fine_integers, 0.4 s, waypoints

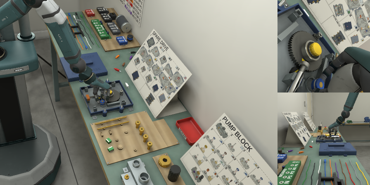R 335 471 36, 29 -2 -96, 18 98 3, 10, tips 15 28 124, 15 62 125, 6 45 63. Base. Camera 1366 91 1109, -65 36 -67, 39 91 12
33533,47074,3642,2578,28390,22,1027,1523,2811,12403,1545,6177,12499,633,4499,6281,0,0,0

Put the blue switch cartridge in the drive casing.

33304,47179,3317,2596,28453,75,0,1554,3777,12120,1690,5212,12211,630,4504,6277,-8,1,1
